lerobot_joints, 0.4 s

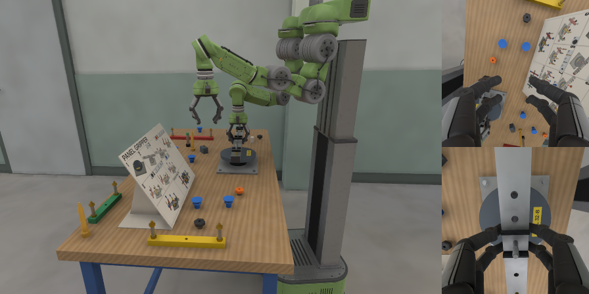R joints -36 -25 71 63 127 139 -8, 386 27 136, 0 0 -100, -99 15 0, 33, tips 18 -24 146, 18 25 146, -18 25 146, -18 -25 146. L joints 17 10 89 19 106 163 -87, 538 339 325, 0 0 -100, 100 7 0, 46, tips 18 31 146, 18 -31 146, -18 -31 146, -18 31 146. Torso joints 833. Base. Camera 529 1359 572, -4 -94 -33, -100 5 -2
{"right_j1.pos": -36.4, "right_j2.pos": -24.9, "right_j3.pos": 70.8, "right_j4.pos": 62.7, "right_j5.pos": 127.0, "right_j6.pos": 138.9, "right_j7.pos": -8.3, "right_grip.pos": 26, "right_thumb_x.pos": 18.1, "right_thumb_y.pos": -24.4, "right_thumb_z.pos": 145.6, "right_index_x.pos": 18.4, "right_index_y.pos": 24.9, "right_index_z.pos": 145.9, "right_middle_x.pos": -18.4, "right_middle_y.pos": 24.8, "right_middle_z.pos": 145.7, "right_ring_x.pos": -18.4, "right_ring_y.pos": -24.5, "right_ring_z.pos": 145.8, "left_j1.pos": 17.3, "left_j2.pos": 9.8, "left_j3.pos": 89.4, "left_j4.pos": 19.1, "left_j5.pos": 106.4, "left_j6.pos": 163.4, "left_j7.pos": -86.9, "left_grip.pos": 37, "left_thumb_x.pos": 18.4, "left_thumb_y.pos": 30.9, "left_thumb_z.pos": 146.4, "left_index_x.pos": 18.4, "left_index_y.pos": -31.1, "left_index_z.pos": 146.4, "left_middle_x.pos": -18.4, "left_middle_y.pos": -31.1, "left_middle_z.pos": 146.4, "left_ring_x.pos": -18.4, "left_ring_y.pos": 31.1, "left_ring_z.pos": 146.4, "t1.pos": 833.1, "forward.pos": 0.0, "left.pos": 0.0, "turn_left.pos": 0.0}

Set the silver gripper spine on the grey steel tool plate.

{"right_j1.pos": -36.4, "right_j2.pos": -25.6, "right_j3.pos": 71.0, "right_j4.pos": 63.3, "right_j5.pos": 126.5, "right_j6.pos": 138.6, "right_j7.pos": -8.3, "right_grip.pos": 15, "right_thumb_x.pos": 18.2, "right_thumb_y.pos": 1.8, "right_thumb_z.pos": 134.1, "right_index_x.pos": 18.4, "right_index_y.pos": -12.8, "right_index_z.pos": 127.5, "right_middle_x.pos": -18.4, "right_middle_y.pos": -12.2, "right_middle_z.pos": 127.7, "right_ring_x.pos": -18.4, "right_ring_y.pos": 12.3, "right_ring_z.pos": 127.8, "left_j1.pos": 17.2, "left_j2.pos": 9.6, "left_j3.pos": 89.5, "left_j4.pos": 19.2, "left_j5.pos": 106.4, "left_j6.pos": 163.5, "left_j7.pos": -86.9, "left_grip.pos": 37, "left_thumb_x.pos": 18.4, "left_thumb_y.pos": 31.4, "left_thumb_z.pos": 146.3, "left_index_x.pos": 18.4, "left_index_y.pos": -30.5, "left_index_z.pos": 146.8, "left_middle_x.pos": -18.4, "left_middle_y.pos": -30.5, "left_middle_z.pos": 146.8, "left_ring_x.pos": -18.4, "left_ring_y.pos": 30.6, "left_ring_z.pos": 146.8, "t1.pos": 833.4, "forward.pos": 0.2, "left.pos": 0.0, "turn_left.pos": 0.0}
